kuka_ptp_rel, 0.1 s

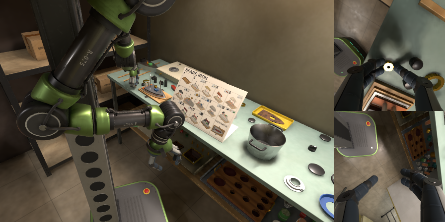R joints -3 -48 130 0 -104 1, 161 -216 152, 31 1 -95, 95 4 31, 49, tips 0 -34 146, 12 32 147, -12 32 147. L joints 80 9 63 30 -40 132, 198 677 18, 0 0 -100, 65 76 0, 18, tips 0 18 146, 12 -17 147, -12 -18 147. Torso joints 827. Base. Camera -28 -694 775, 28 76 -59, 95 -31 4

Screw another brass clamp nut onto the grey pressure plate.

R: PTP_REL {A1 -0.12, A2 0.01, A3 0.01, A4 0.04, A5 -0.02, A6 0.12}
R: GRIP(49.5)
L: PTP_REL {A1 0.00, A2 0.03, A3 -0.06, A4 0.01, A5 0.02, A6 -0.01}
L: GRIP(0.3)
L: SET_thumb({thumb_x 0.0, thumb_y -1.0, thumb_z 0.0})
L: SET_index({index_x 0.0, index_y 1.4, index_z 0.0})
L: SET_middle({middle_x 0.0, middle_y 0.9, middle_z 0.0})
